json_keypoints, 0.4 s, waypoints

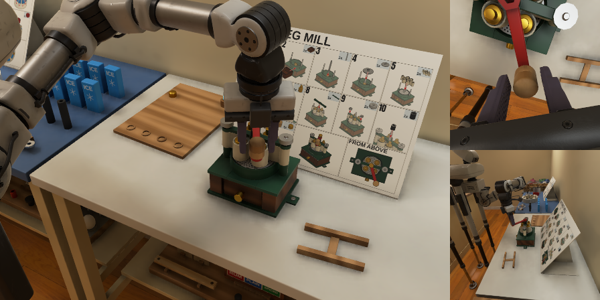R 502 -383 181, 12 3 -99, 35 -94 1, 39. Base. Camera -114 -543 645, 75 27 -60, 33 -95 -1
{"arm": {"points": [488.2, -386.9, 300.0, 491.9, -355.7, 180.6, 512.2, -410.7, 181.2]}, "base": [0.0, 0.0, 0.000]}

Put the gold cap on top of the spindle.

{"arm": {"points": [495.3, -381.0, 327.2, 499.0, -349.8, 207.8, 519.3, -404.8, 208.4]}}
